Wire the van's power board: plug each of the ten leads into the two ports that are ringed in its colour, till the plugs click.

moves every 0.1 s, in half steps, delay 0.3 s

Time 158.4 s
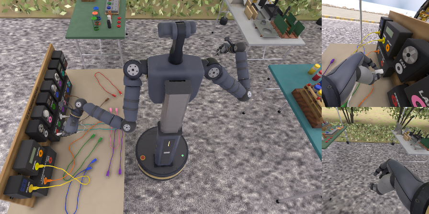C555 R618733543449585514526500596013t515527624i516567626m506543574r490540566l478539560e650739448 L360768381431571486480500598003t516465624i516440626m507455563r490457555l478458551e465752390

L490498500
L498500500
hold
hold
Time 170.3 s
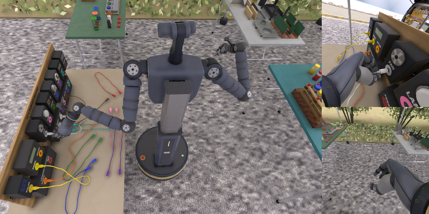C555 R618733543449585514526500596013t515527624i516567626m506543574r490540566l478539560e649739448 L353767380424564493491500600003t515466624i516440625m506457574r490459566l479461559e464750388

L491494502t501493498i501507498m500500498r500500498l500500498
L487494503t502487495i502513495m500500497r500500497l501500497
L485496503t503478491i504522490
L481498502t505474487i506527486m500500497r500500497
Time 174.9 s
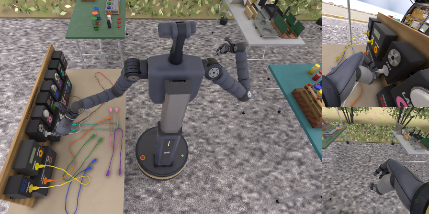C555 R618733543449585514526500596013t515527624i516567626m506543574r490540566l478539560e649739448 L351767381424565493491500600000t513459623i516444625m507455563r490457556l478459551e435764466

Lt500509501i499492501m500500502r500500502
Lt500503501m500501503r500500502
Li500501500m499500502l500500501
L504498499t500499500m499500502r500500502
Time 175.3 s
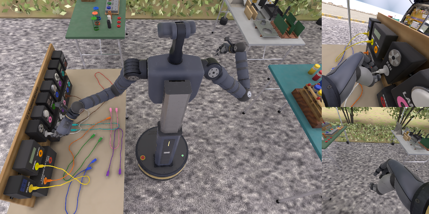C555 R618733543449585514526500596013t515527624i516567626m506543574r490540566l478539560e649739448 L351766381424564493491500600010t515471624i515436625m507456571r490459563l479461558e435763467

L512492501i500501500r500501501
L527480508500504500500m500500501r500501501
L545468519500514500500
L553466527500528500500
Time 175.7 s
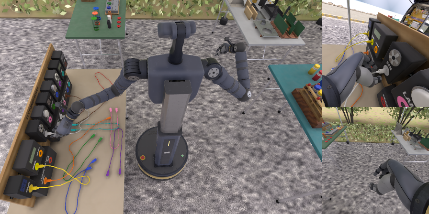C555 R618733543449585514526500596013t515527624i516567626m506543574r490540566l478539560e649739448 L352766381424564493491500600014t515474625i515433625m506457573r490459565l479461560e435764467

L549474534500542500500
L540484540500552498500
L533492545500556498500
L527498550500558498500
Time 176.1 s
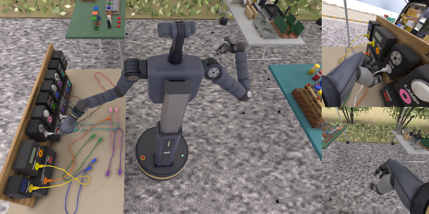C555 R618733543449585514526500596013t515527624i516567626m506543574r490540566l478539560e649739448 L358762383423564499498500600014t515473624i515433626m506457574r490460566l479461560e442767466

L525504551499558498500
L522508553498558500500
L520510554500556500500
L518514556500556498500
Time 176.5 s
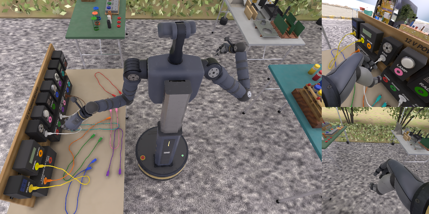C555 R618733543449585514526500596013t515527624i516567626m506543574r490540566l478539560e649739448 L368759395430565530539500592014t515473624i515433626m506457574r490460566l479461560e455773453

L515516557500556498500
L513518557500556498500
L511520558500556500500
L510522560500556500500
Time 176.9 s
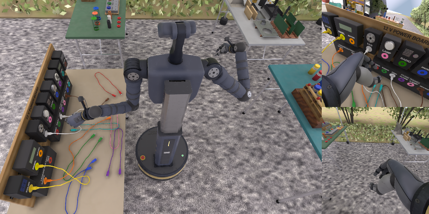C555 R618733543449585514526500596013t515527624i516567626m506543574r490540566l478539560e649739448 L373760408448567554573500569014t515473624i515433626m506457574r490460566l479461560e465774442

L510522562498556500500
L510524562498554500500
L508526562500554500500e482494479
L508526563500554500500
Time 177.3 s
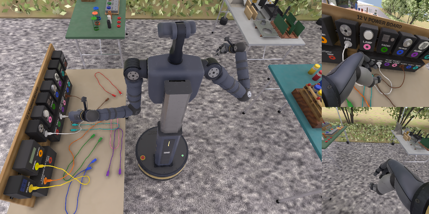C555 R618733543449585514526500596013t515527624i516567626m506543574r490540566l478539560e649739448 L376764419471567568592500539014t515473624i515433626m506457574r490460566l479461560e468773434

L507528565498554500500e480492473
L508530563498554500500
L509532564498554500500
L509532564500554502500
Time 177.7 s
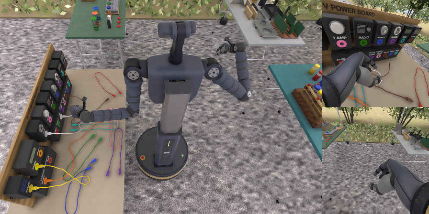C555 R618733543449585514526500596013t515527624i516567626m506543574r490540566l478539560e649739448 L379770435504568573600500494014t515473624i515433626m506457574r490460566l479461560e465772429

L509534564500554502500
L509534564498554501500e461486474
L509536564498552501500e460478460
L512540562500552502500e454474458
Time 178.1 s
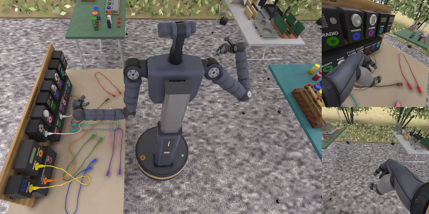C555 R618733543449585514526500596013t515527624i516567626m506543574r490540566l478539560e649739448 L382777448532569565589500455014t515473624i515433626m506457574r490460566l479461560e459770424

L514542563500552500500e447474471
L516546561500552502500
L517550559500552502500
L520552556500544502500e450486513
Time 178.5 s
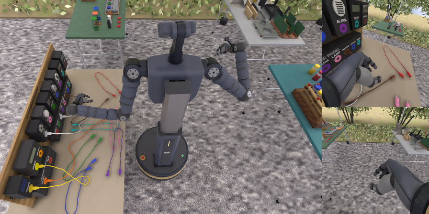C555 R618733543449585514526500596013t515527624i516567626m506543574r490540566l478539560e649739448 L385785461554570547565500424014t515473624i515433626m506457574r490460566l479461560e450766418

L522554546500532502500e468490507
L524550530500518502500
L520542519
L516530510
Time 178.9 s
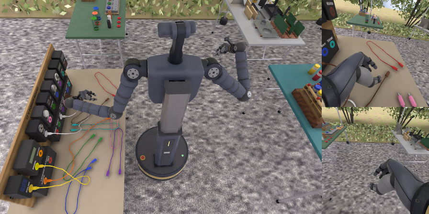C555 R618733543449585514526500596013t515527624i516567626m506543574r490540566l478539560e649739448 L389795473567570523532500405014t515473624i515433626m506457574r490460566l479461560e439763419

L509516504
L504506501
L500502500500500500500
hold
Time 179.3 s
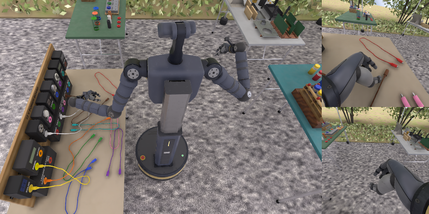C555 R618733543449585514526500596013t515527624i516567626m506543574r490540566l478539560e650739448 L394805478568571518525500403014t515473624i515433626m506457574r490460566l479461560e438763421

hold
hold
L500498498500496500500
L502498499500492500500
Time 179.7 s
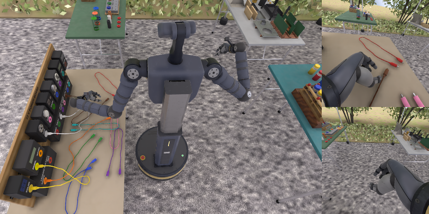C555 R618733543449585514526500596013t515527624i516567626m506543574r490540566l478539560e650739448 L394805478568571518525500403014t515473624i515433626m506457574r490460566l479461560e439764421

L505500495500484500500
L508502492500474500500
L513500489500466500500
L515500489500464500500
L515500489500462500500
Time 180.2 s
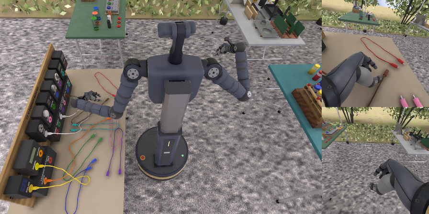C555 R618733543449585514526500596013t515527624i516567626m506543574r490540566l478539560e650739448 L395805478567571522531500405014t515473624i515433626m506457574r490460566l479461560e442765420

L513500489500462500500
L513500489500462500500
L515500489500464500500
L515500489500468500500e563500494
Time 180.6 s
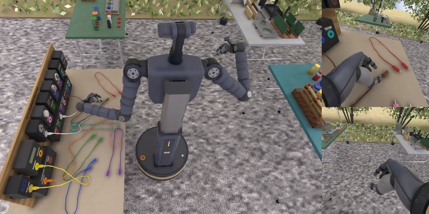C555 R618733543449585514526500596013t515527624i516567626m506543574r490540566l478539560e650739448 L397805476559571538554500416014t515473624i515433626m506457574r490460566l479461560e456768417

L510500492500472500500e549492483
L507500496500480498500e535490482
L505502495500486498500e524492485
L502502499502492500500e514492485
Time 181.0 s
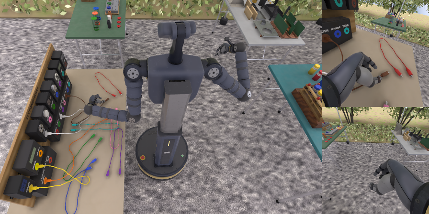C555 R618733543449585514526500596013t515527624i516567626m506543574r490540566l478539560e650739448 L399805474548571551572500431014t515473624i515433626m506457574r490460566l479461560e471769417

L502500500500496500500e506492485
L502500500e502496490
hold
hold
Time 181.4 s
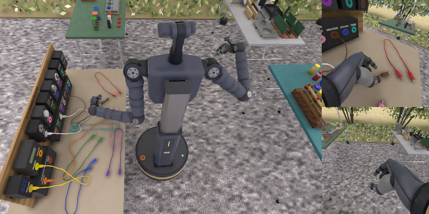C555 R618733543449585514526500596013t515527624i516567626m506543574r490540566l478539560e649739448 L400805474541571558582500442014t515473624i515433626m506457574r490460566l479461560e476767413

hold
L508504508500498500500e506496491
L516510518e510492484
L521520525500496500500e510490484
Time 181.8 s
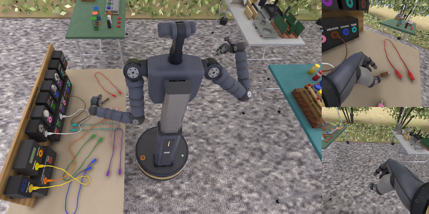C555 R618733543449585514526500596013t515527624i516567626m506543574r490540566l478539560e649739448 L401805474541571558582500443014t515473624i515433626m506457574r490460566l479461560e476766412

L522526530e507492487
L517532523e499492485
L509530513e492492484
L503522505e490492483
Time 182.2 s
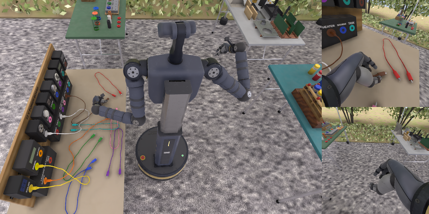C555 R618733543449585514526500596013t515527624i516567626m506543574r490540566l478539560e649739448 L404808478539571559583500444014t515473624i515433626m506457574r490460566l479461560e478765409

L500516500e491494487
L500508500e496496493
hold
hold
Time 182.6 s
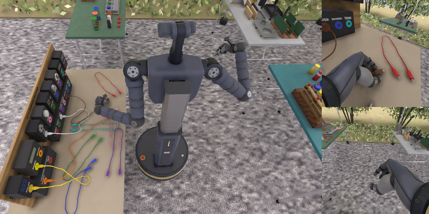C555 R618733543449585514526500596013t515527624i516567626m506543574r490540566l478539560e649739448 L406814480539571559583500445014t516473624i515433626m506457574r490460566l479461560e477763406

L500506500500500500500t499496500i500504500
Lt499495500i500505500
Li500506500
Lt498495500i500507500
Lt498495500i500507500
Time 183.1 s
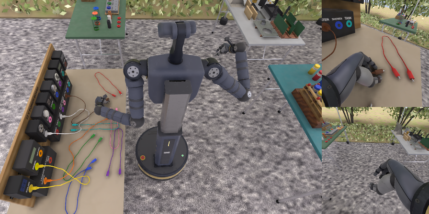C555 R618733543449585514526500596013t515527624i516567626m506543574r490540566l478539560e649739448 L406814480539571559583500445013t516473624i516433626m506457574r490460566l479461560e476763405

Lt498495500i500507500
Lt498494499i500508499
Lt499495498i501508497
Lt500488496i502515495m500500497r500500498l500500498
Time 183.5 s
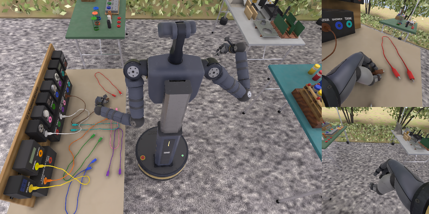C555 R618733543449585514526500596013t515527624i516567626m506543574r490540566l478539560e649739448 L405814480539570559583501445006t517468625i516438626m506457574r490460566l479461560e476763405

Lt501481493i504520491r500500497l501500497
Lt500480493i503520492m500500497
Li503520492m500500497r500500497l501499497
Li501520492m500500497r500500497
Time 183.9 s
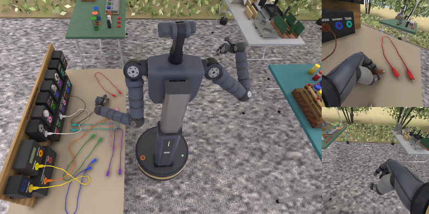C555 R618733543449585514526500596013t515527624i516567626m506543574r490540566l478539560e649739448 L405814481539570559583501445003t517467625i516441626m506457574r490460566l479461559e476763405

Lm500500497l500500498
Lt500481493m500500497r500500497l500500498
hold
Lm500500497r500499497l500499498
